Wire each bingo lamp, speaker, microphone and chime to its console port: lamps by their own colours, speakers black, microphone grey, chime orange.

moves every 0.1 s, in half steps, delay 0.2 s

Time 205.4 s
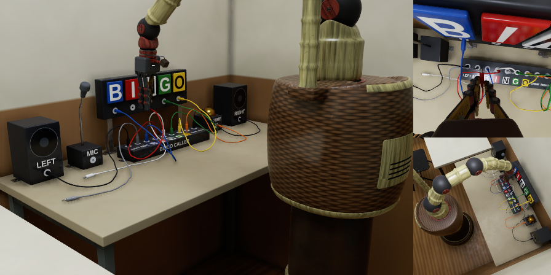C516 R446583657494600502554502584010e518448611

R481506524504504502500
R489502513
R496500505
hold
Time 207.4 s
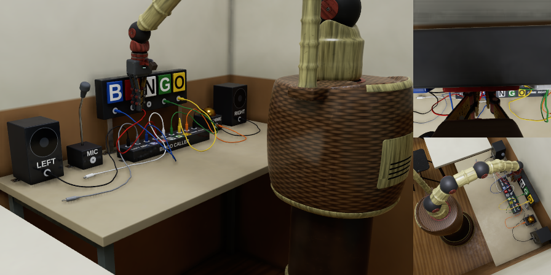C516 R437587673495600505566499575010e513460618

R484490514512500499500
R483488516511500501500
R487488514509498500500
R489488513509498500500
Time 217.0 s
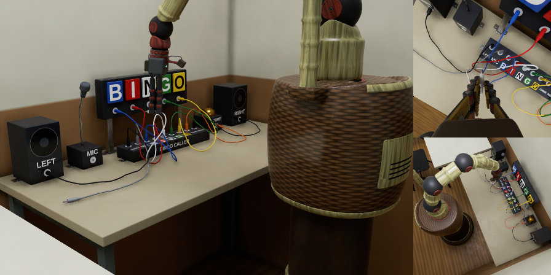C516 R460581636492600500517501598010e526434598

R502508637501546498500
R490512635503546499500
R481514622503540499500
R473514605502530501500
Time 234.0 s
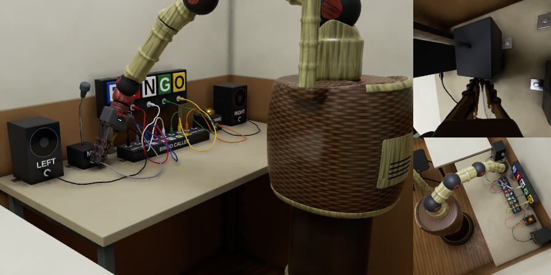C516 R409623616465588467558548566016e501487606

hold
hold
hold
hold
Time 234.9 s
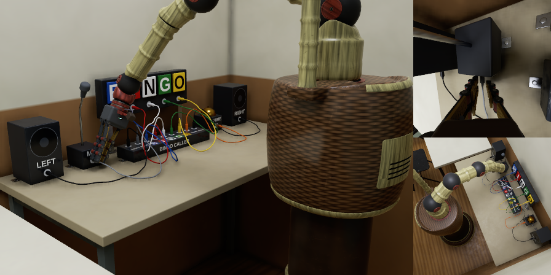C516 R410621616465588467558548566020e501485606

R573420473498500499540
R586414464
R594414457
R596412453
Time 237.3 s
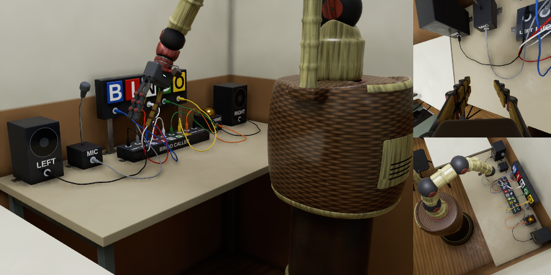C516 R451582599466588466558548566060e531437593

done
